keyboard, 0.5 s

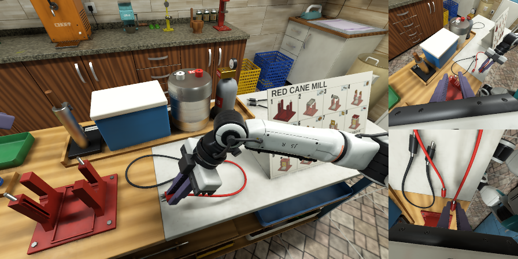R -58 452 205, -49 86 -14, 29 2 -96, 17. L -347 195 227, 43 76 48, 87 -20 -45, 32. Base. Head -5 44. Camera 525, 0 70 72, 100 0 0

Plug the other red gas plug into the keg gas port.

R> d33 r16 w5 i2 e1 x17 L> d76 f52 s10 i5 e15 l15
